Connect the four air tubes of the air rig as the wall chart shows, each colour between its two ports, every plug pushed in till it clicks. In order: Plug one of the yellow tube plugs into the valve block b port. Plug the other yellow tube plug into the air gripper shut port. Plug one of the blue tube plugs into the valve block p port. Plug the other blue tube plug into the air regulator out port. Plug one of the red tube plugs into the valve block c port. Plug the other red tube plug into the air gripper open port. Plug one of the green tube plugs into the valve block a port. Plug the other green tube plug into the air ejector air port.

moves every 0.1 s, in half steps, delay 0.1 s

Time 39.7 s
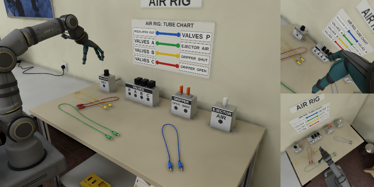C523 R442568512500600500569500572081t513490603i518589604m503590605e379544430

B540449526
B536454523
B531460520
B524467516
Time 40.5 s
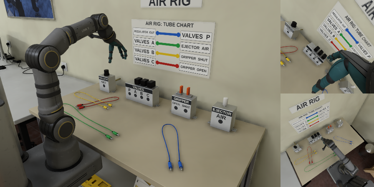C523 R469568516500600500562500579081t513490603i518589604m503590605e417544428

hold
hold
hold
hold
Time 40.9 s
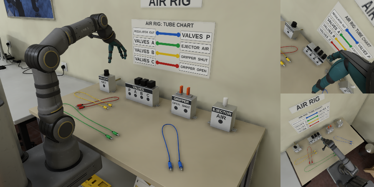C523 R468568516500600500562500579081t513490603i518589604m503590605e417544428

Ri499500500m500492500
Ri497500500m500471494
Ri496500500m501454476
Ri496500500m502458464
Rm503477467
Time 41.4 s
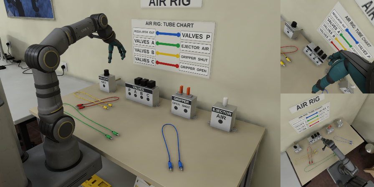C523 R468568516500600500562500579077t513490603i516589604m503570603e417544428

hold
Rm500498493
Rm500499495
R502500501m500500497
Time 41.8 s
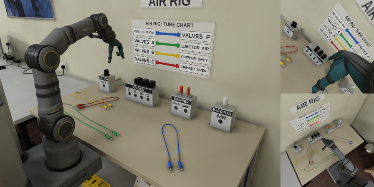C523 R468568516500600500562500579060t513489603i513588604m505537566e417544428

R503508505499500502500
R504522514496502505500
R503546528491502508500
R500574546484504510500
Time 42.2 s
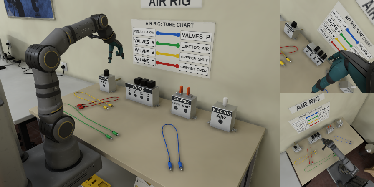C523 R468569516499600500562501579060t513489603i513588604m505537563e418544428

R495602561480504510500
R485630573472506510500e533514582
R472652579467506504500e523522600
R457670583461506496500e503530616
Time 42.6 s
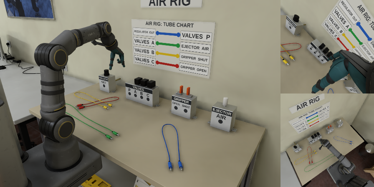C523 R468582524494599490563512576060t513489603i513588604m505537563e423544437

R441678578459504485500e479540624
R429676570460502475500e454550624
R422664559464498463500e429560616
R419646550468494454500e409568601
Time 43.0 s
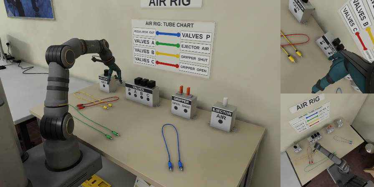C523 R460609536497595469566525570060t513489603i513588604m505537563e422550456

R419622543475490448500e394570582
R421596536482486444500e388572561
R427570531490484446500e390568540
R436546528497482451500e400560523
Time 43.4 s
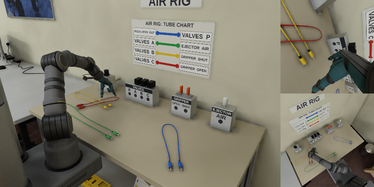C523 R450629542518588455569521569060t513489603i513588604m505537563e407561470

R446528523500484460500e417550511
R461516517502488469500
R474508509502492480500
R488504505
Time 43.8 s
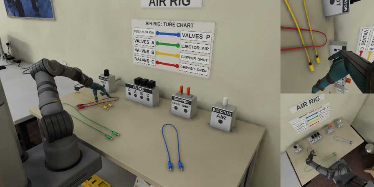C523 R440636547546577456566503575060t513489603i513588604m505537563e393569473

hold
hold
hold
hold
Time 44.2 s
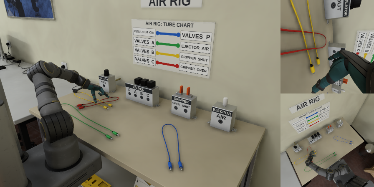C523 R438637547550575458565500576060t513489603i513588604m505537563e391571473

hold
hold
R503498497
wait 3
R510512495t500501501i500498501
R516528488t500507501i500493500
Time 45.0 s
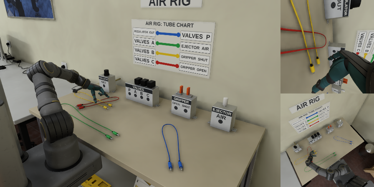C523 R438637547550575458565500576060t513489603i513588604m505537563e391570473

R526546483t500510499i500488494
R530556480499500502500t500512494i500488489
R525558481i500489487
R518554485i500491492
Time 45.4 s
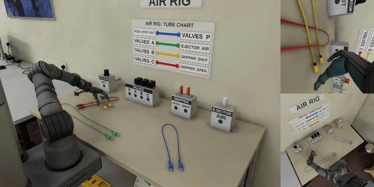C523 R441642545550575458565500576045t512498602i513574600m505537563e390571473

R511544491t497499492i501490496
R505530497i501491499
R504518499500500500500t499500488i501495500
Rt500507492i501497500
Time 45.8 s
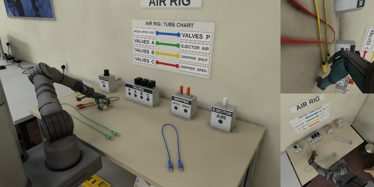C523 R443650543550576457565500576030t513507598i514562591m505537563e390574475

Rt500510495i500499500
Rt500503497i500496500
Rt500503499i500495500
Rt501503500
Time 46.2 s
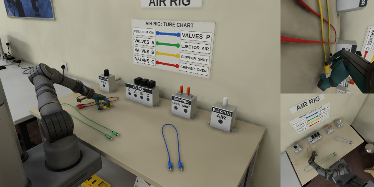C523 R443651543550575457565500576021t513514591i514558591m505537563e390574475

Ri501495500
Rt501504500i501495500
Rt500505500i500495500
Rt500505500i500495500
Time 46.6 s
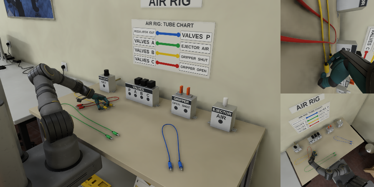C523 R443651543550575457565500576014t514518591i515552592m505537563e390574475

Rt500505500i500495500
Rt501505500i501495500
Rt501505500i501495500
Rt500504498i501496498
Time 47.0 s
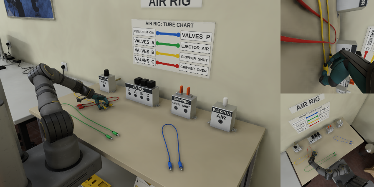C523 R443651543550575457565500576006t514523591i515547592m505537563e390574475

Rt501512494i502489492m500500497
Rt502519489i504482485
Rt502521487i504481483
Rt503523486i505478482m500500497
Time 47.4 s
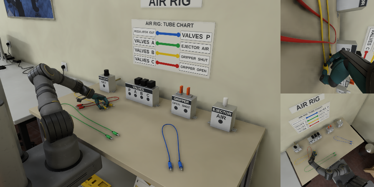C523 R443651543550575457565500576004t514525591i516547592m505537561e390574475

Rt503521487i505479484
Rt502517491i503483488m500500497
Rt502513493i503486491m500500497
Rt501511494i502487492
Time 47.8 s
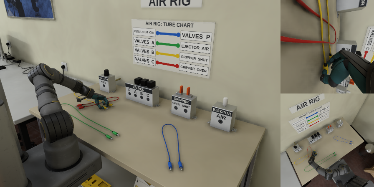C523 R443651543550576457565500576004t514525591i516547593m505537557e390574475

Rm500500498
Rm500500498
R504490499t502512494i502486491m500500498
R509472499t502514493i502484489m500501498
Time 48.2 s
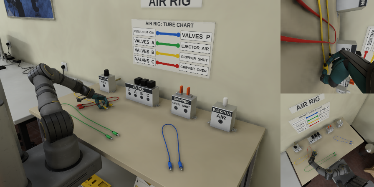C523 R443651543550576457565500576004t514526591i517547593m505537555e390574475

R515446499500490500500t502515492i502483488
R524424497500474500500
R533416496500456500500
R546422494500442500500i503484488
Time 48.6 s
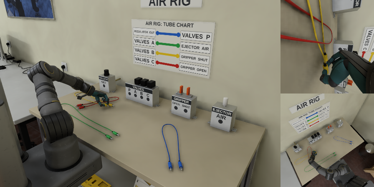C523 R445645543552576460561500579004t514525591i516546593m505538553e391570473

R557440491500434500500t502517490i503483487
R564462491500428500500t503519489i504481485
R568480490500426500500t503521487i505480483
R568492490500426500500t503523486i505478482
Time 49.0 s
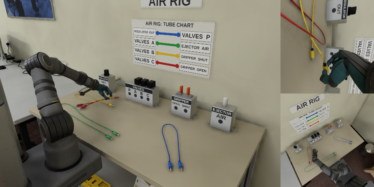C523 R453634543562575479533500595004t514525591i516546593m505538553e396558463

R568498490500426500500
R566500490499426502500t503522486e528490498
R566500490499426502500e538496512
R568500490499426502500
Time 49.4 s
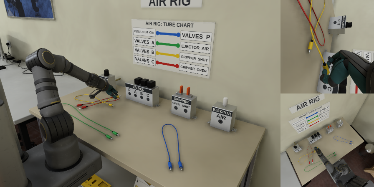C523 R464633543566575504493500600004t515526591i516546593m505538553e401554459

R572500492502426501500
R578500493502424501500
R580504498502426501500
R582514505500426500500
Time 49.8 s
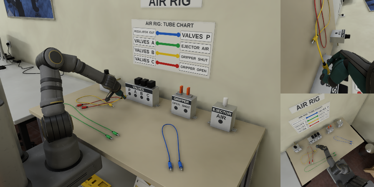C523 R474633543559575530455501589003t515526591i516546592m505538553e409555464

R575528516499434502500
R564538525499446502500
R549542530501464503500
R534538530501480503500
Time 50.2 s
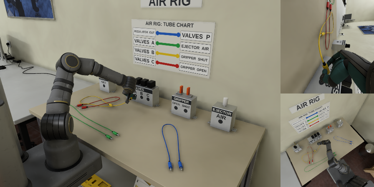C523 R486636546545575548426501567003t515526591i516546592m505538553e423564475

R524528524
Rt502519488i505480483
R506506506t501515492i504483487m500500499
R502502501t501511495i503486491
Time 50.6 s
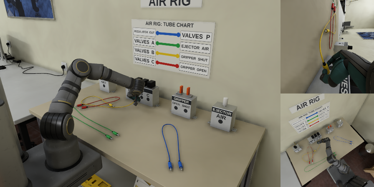C523 R490641550539576552420500560003t515526591i516546592m505538553e430572480

Rt501509496i503488492
hold
hold
R506500506494496506500
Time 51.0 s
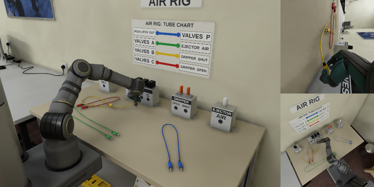C523 R490642550539576552420500560004t515525591i515546593m505538552e431572480

R511500512486494510500
R516502516486494512500
R515502518486494510500
R514502515
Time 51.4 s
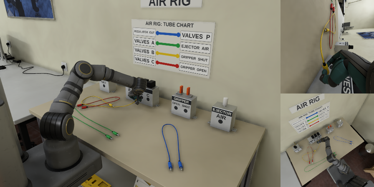C523 R491642551536579550419500559004t515525591i515546593m505538552e433574481

R511500512
R510500509
R508498509
R508496507
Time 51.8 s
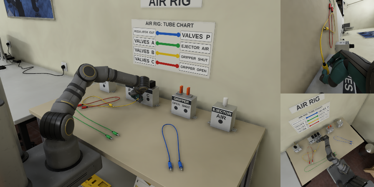C523 R493642554532582547418500557004t515525591i515546593m505538552e436578482

R510494507
R512494508
R513494511
R515496511t500513494i503486489m500500501
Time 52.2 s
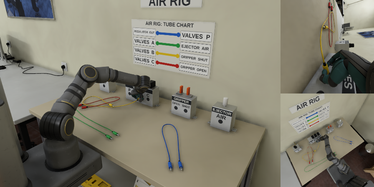C523 R494642555532582547418499557004t515525591i515546593m505538552e438579482

R517498512t500515492i504484487
R518500510t500517491i504482486
R519500512t500519490i504481484
R521500513t501521488i505479482
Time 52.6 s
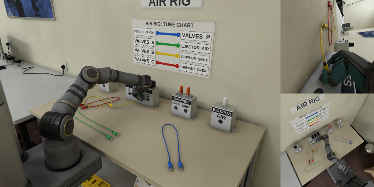C523 R495642556532582547418499557004t516525591i516546592m505538553e439581483

R520500515t501522488i505478481
Rt502522486i505479483
R518498510
hold
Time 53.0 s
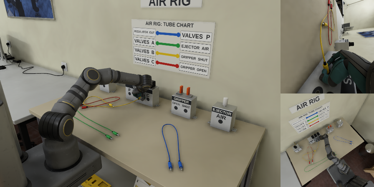C523 R496642557532582547418499557004t517526590i516546592m505538553e441582483

hold
hold
hold
R508500502
R501500498
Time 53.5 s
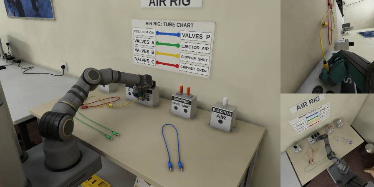C523 R496642558532582547417499556003t518527590i516547592m505538553e441583483

R499502497
R497500495
hold
hold
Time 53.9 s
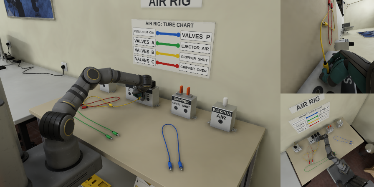C523 R496642557532582547418499557003t517527590i515547593m505538553e440582483

R502498501t501519489i505479484
R505498504t500513494i503485490
Rt500505498i501494497
Rt500499500i499500500
R505500504t500499500i500501500
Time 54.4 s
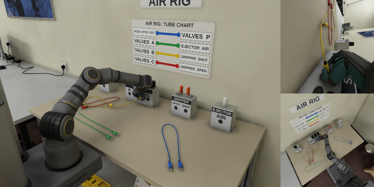C523 R496642557532582547418500557003t517527590i516547593m505538553e440582483

Rt500498500i500502500
R503502503t499498500i500502500
Rt498494501i499507499m500500501
Rt497490500i499511498m500499505
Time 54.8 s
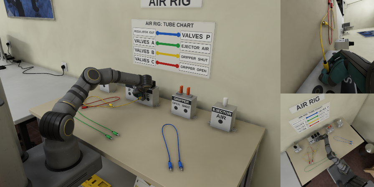C523 R497642558532582547418500557006t518525590i515549593m505538553e441582483

Rt498494500i499508498
Rt498499500m500500505
R501498498t499503500m500500505
R501496496
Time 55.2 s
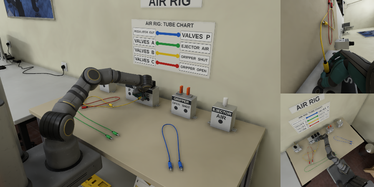C523 R497642558532582547418499557018t515517590i514559591m505537558e441582483

R502492492m500500503
R501482490
R497472489m500500501
R492456485e483478495
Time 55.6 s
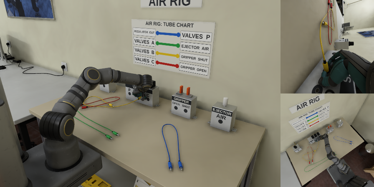C523 R497641557532582547418499557016t514520590i514559591m505537562e441581483

R487444481
R481436475
R475432467
R470438461
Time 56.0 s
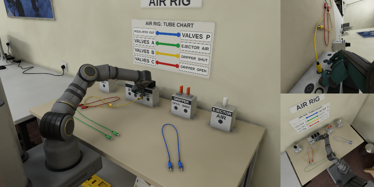C523 R495634555532582547418499557016t514520590i514559591m505537562e437577481

R470448461
R479466472
R488482484
hold
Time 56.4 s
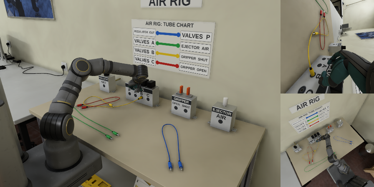C523 R491626550532582547418500557016t514520590i514559591m505537562e432569477

hold
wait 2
R499498502
R499498510503502497500
R495496522506506494500
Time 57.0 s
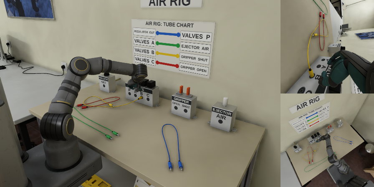C523 R490624548532582547418499557016t514520590i514559591m505537562e431568477

R492496533512510489500e483486493
R490494543514516483500e479478487
R491496548515522480500e478474484
R496498551514528475500e476476484
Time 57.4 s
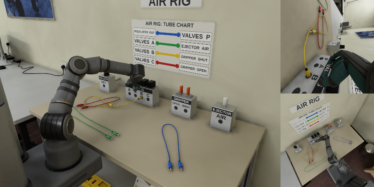C523 R489624553538578549420501561016t514520590i514559591m505537562e429567476

R504502547513534473500e475478486
R513506538510542470500e475480486
R519508525507550466500e475482486
R520510511501556465500e476482484
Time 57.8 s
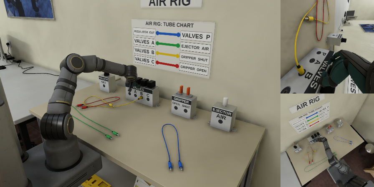C523 R490623561556568547432506573016t514520590i514559591m505537562e425563474

R516510497497560463500e474482483
R511510487494564467500i499501501e476486488
R499512491496570473500i499501502
R476510503505576485500i499502503
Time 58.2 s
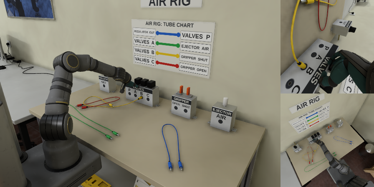C523 R491624560579555527458516589014t514520590i515557589m505537562e421560471

R448514519518580497500i498504503e479520520
R418520526526582510500i498506503e478530531
R390526528533582521500i498508503e483536534
R375530517533582527500i498507502e483538534
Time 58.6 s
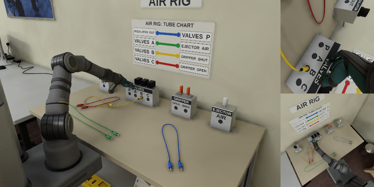C523 R486626561586551497497511599014t514520590i515555591m505537562e418562473

R372534499531578529500i500501500e483538532
R375534485524572529500i500498499e485534529
R385532473517564526500e486530525
R397528469512556523500e489526522
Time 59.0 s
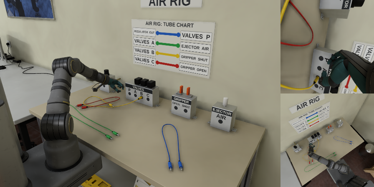C523 R468630562573564475533498594016t514520590i514561593m505537562e416567478

R414522468507548519500i500499499e490522518
R431516474504538514500e493518515
R452510478501526511500
hold
